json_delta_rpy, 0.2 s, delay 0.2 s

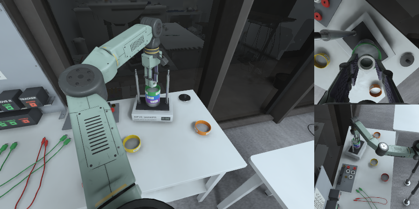R 832 -120 976, 0 0 -100, 61 -79 0, 38. Base. Head -12 42. Camera 238 -18 1354, 73 -15 -67, -21 -98 0

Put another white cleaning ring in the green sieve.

{"arm": {"position": {"x": 0.5, "y": -0.2, "z": -3.5}, "grip": 0.24}}
